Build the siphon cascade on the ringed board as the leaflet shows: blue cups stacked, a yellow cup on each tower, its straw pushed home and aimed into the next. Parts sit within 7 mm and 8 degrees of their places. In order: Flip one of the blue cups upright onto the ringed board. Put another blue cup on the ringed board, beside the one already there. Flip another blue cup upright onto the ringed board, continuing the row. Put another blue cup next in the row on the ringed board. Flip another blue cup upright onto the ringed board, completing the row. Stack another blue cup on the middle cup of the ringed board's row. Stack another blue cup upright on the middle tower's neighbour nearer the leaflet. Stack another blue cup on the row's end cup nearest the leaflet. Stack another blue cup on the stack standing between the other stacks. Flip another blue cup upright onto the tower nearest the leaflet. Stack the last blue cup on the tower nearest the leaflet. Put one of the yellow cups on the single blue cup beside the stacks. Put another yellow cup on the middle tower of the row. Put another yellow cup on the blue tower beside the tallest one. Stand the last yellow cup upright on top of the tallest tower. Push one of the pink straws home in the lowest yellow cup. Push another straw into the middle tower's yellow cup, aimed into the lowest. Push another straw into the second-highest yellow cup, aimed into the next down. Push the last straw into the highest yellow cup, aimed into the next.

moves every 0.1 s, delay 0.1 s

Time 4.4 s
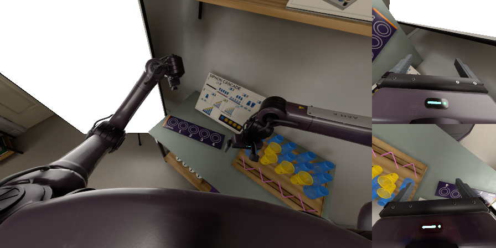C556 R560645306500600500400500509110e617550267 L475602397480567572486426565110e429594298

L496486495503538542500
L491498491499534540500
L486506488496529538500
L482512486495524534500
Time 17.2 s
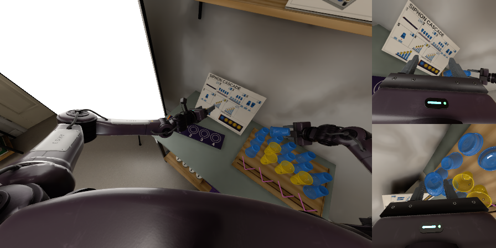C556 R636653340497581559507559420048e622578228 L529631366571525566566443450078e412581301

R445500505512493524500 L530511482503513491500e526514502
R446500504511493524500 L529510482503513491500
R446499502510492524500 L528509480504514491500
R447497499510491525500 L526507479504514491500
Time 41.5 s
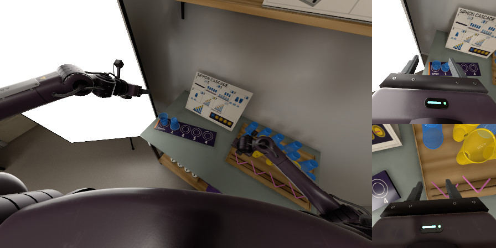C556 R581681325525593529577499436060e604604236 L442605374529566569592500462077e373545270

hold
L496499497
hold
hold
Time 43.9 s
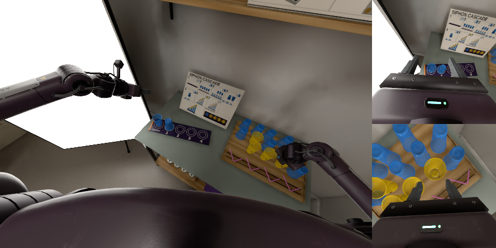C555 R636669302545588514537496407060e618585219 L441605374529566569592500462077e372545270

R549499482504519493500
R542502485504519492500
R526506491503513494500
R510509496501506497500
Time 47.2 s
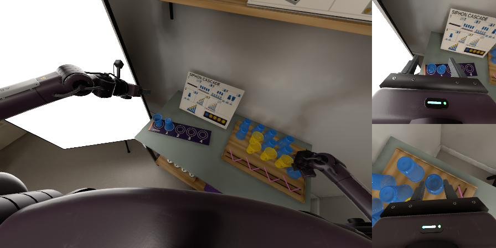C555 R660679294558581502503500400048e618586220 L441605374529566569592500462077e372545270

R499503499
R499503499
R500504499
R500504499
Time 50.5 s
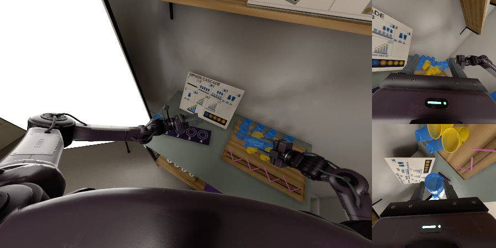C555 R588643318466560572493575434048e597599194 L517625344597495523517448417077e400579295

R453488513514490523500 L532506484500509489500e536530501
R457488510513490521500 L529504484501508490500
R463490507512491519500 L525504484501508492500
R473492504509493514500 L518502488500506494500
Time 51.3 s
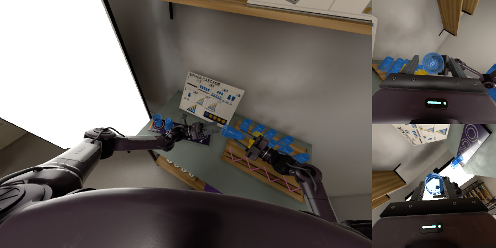C556 R560636325431512572466582454048e589610204 L537629334596472503488448416077e422597294

hold
L504501498500501500500
L509502497
L515504495501501500500
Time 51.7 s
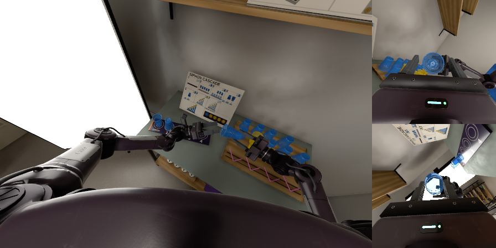C555 R560636325431512572466582454048e589610204 L538629334596472503488448416077e423597295

L518505494
L517503493
L513502495
L507501496
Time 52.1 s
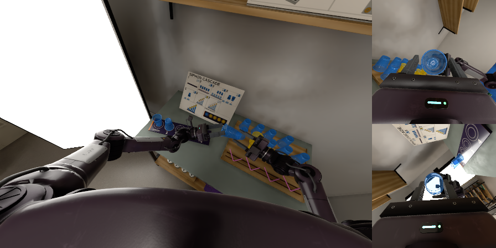C555 R560636325431512572466582454048e589610204 L545631331596472502487448415077e429599294

L503501498
hold
hold
L499498498500500499497
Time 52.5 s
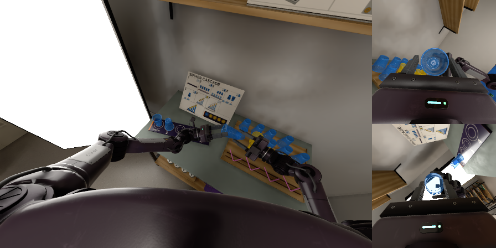C555 R560636325431512572466582454048e589610204 L548632331596472502487448415077e432600294

hold
hold
hold
L499499499500500500497
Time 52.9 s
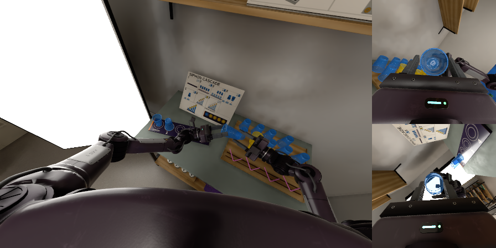C555 R560636325431512572466582454048e589610204 L548632331596472502486448415074e432601294

hold
L499499499500500500497
hold
hold
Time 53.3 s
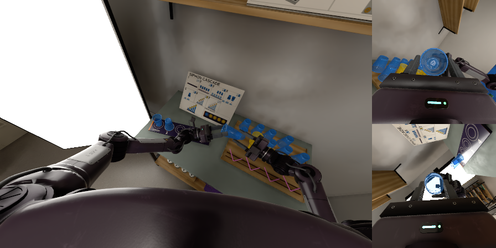C555 R560636325431512572466582454048e589610204 L548632331596472502487448415069e432601294

hold
hold
hold
R499498499501500500512
hold
R499499499
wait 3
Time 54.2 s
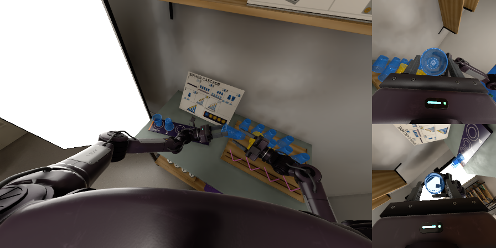C555 R560636325431511572466582455060e589610204 L548632331596472502487448415069e432601294

R500500499 L497499499
R502500498 L495499500
R507501497 L491497502
R514503494 L484496504500500501500
R522507496502499493500 L478499508499497506500
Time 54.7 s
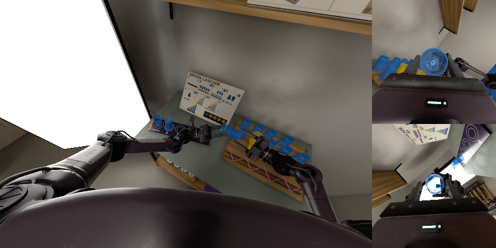C555 R562636325431511572466582455060e590609204 L546632331596472502487448415069e430600294

R527512503506497482500 L473506513498492514500
R528516512510495473500 L470512517497488519500
R525519521513493468500 L468516519496487522500
R522521526513491466500 L467518519495487523500
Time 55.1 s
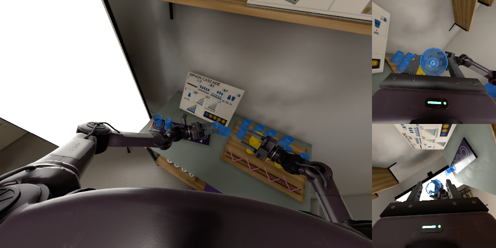C555 R573642327432522570489592461060e599604208 L535634337599490513506445417069e416590298

R521521528513490465500 L466519519496487523500e475468505
R520521528512488465500 L465520518496487523500e480471503
R519520527511486466500 L463520518496486523500e483474501
R519519525511485467500 L462521517496486523500e487477501
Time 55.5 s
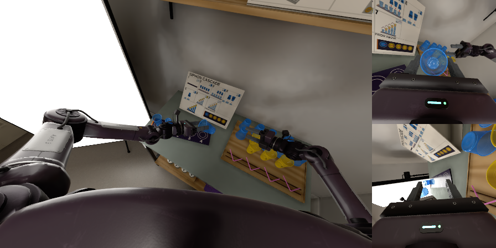C556 R583651339438542566542589483060e610598223 L521643346591525533541448425069e404576299

R518518523510483468500 L461521517496487523500e492480502
R516517521509481468500 L461521517496487522500e496483503
R514516519508479468500 L461521518496487522500
R511515514507477469500 L463521517495487523500
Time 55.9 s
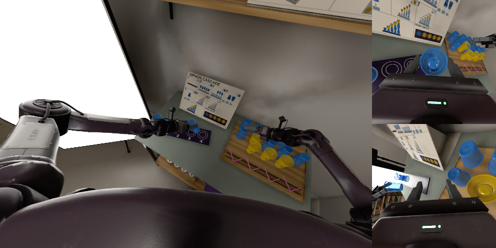C556 R591660350447561559580558512060e614592239 L504653354568556547571464440069e399567299

R509511510507475470500 L464521518495487523500
R507510506505475472500 L467521517496487522500
R505509504504475474500 L472520515497488520500
R503509503503481481500 L481517512497491515500
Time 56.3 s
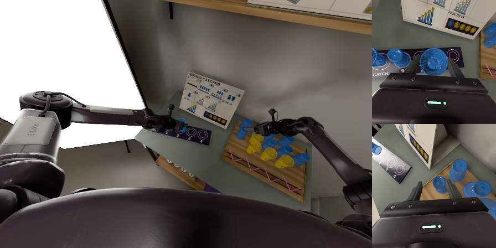C556 R596666355459577548586516548060e614587252 L488662361535577553590488458069e404564303

R501510501501490490500 L492513509498495507500
R500508499500496496500 L498509505
L499504501500500501500
hold
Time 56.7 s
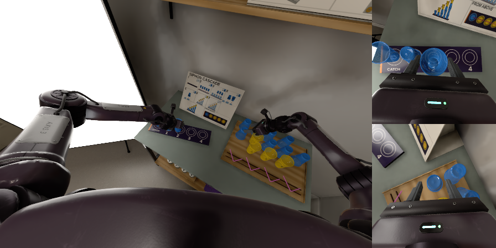C556 R597671356465584542577500564060e612586257 L483669366520582553594499466069e410566305

hold
R499499499
L500501501
L501504504
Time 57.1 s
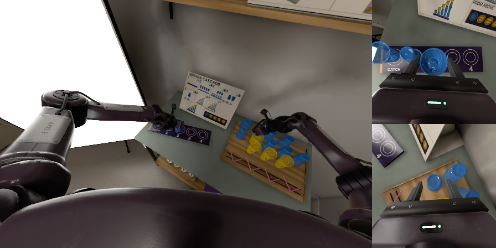C556 R597671356465584543577500564060e612586257 L483669366519583553594500466069e411566306

L503508508
L505512511
L505513512
L504512511
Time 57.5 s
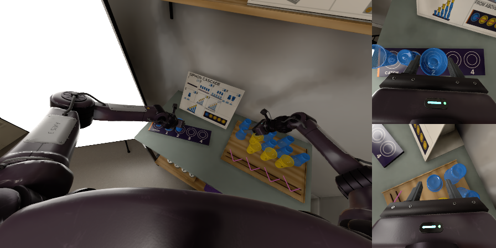C556 R597671357465584542577500564060e612586257 L485673370519583553594500465069e415569307

L502511506
L500509502
L499507500
L499505498
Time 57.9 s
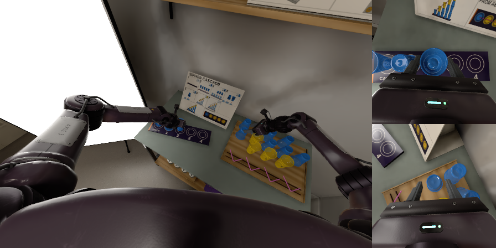C556 R597671356465584542577500564060e612586257 L486678373519583553594500466069e420572307

L499503498
L499501499
L498501499500500500509
hold
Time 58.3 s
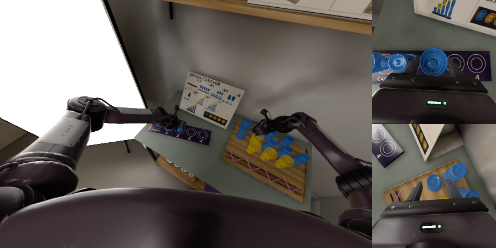C556 R597671356465584543577500564060e612586257 L487679373519583553594500465069e420573307

hold
hold
hold
hold
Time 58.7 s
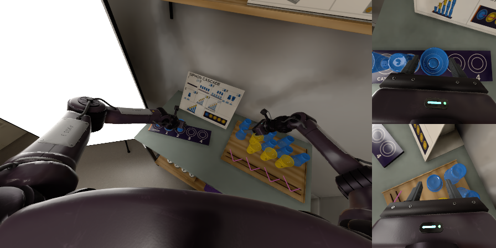C556 R597671356465584543577500564060e612586257 L486680373519583553594500465078e420574307

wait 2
R498502499
R496506501
R494510502
R494512502
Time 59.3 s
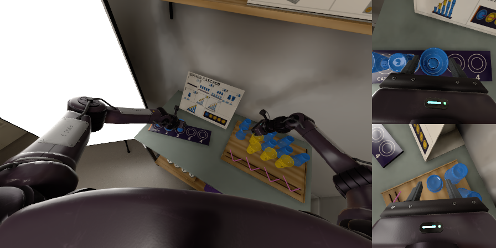C556 R596673357465584542577500564060e611586258 L486680373519583553594500465078e420574307

R496511501
R499509500
R499506498
R499503498
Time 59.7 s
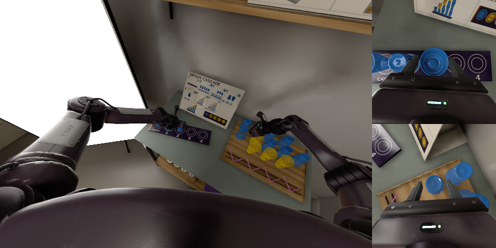C556 R596678358465584542577500564060e608589260 L486680373519583553594500465078e421574307

hold
hold
R498499499500500500487
hold
hold
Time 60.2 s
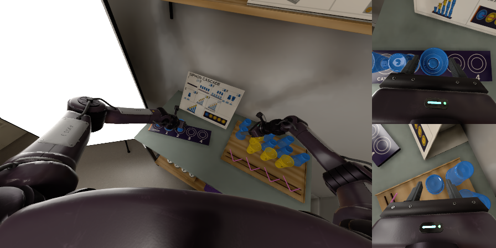C556 R596679358465584542577500564060e608589261 L486680373519583553594500465078e421574307

R499498499
hold
hold
hold
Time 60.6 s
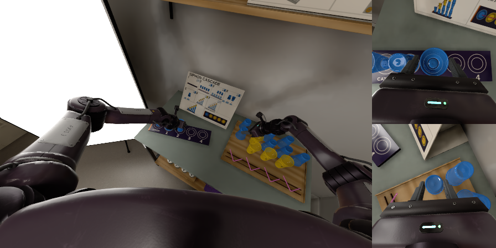C556 R596679358465584542577500564047e608589261 L486680373519583553594500465078e421574307

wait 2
R499500498
R499502498
R498503499
R499503499
R499504498
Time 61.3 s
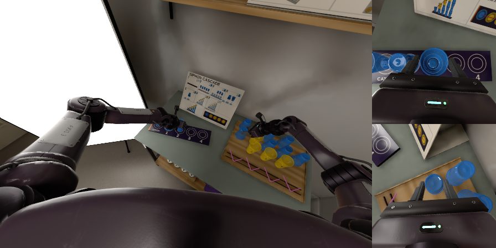C556 R595680358465583542577500564048e607589261 L486680373519583553594500465078e421574307

R499505498
R499503498
R499499499
hold
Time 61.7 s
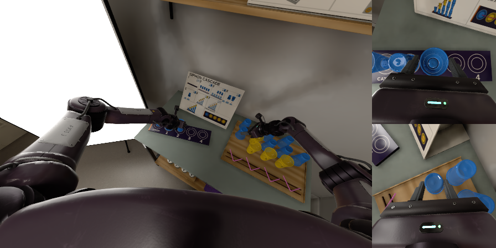C556 R596681358465583543577500564048e607590262 L486680373519583553594500465078e421574307

hold
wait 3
R499498498
hold
hold
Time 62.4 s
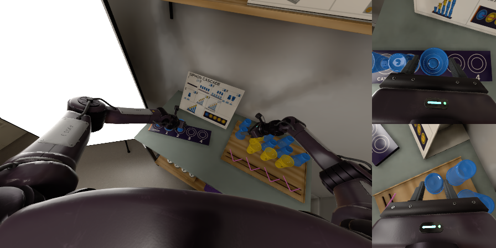C556 R596681358465584542577500564048e607590262 L486680373519583553594500465078e421574307

hold
R498496498 L499497499
R498492498 L499493499
R499483499 L499485499e499491503
R496476499 L498477499
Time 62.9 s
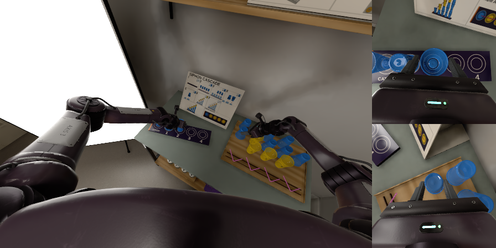C556 R595680357465584542577500564048e608589261 L486679373519583553594500465078e420573307

R481475499e503499495 L493466499502500499500
R463478499500499500500 L486458499504501498500
R450484499500498500500 L477454500505501498500
R444491499 L472455500505501497500
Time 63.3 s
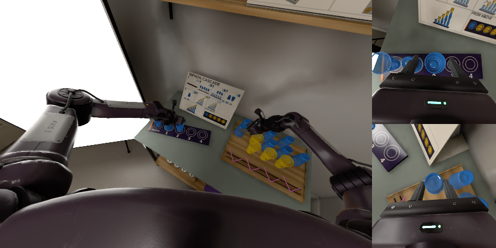C556 R587671358465584542577500564048e610588257 L483665373521581556594500465078e411564307

R442496499 L470456500505501498500
R442497500 L469457500504500498500
R443497499500499500500 L469456500503500499500
R443497499 L469457499502501499500
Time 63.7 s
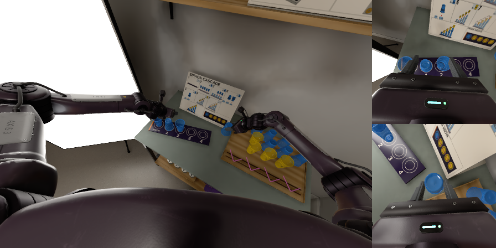C556 R563668358464584542576500565048e607592258 L471645374524576561593500464078e396554299

R444497500 L469457499502501499500e475481476
R443497499 L468458499502500499500
R444498499 L468458499502500499500
R445499499 L468458499503500499500
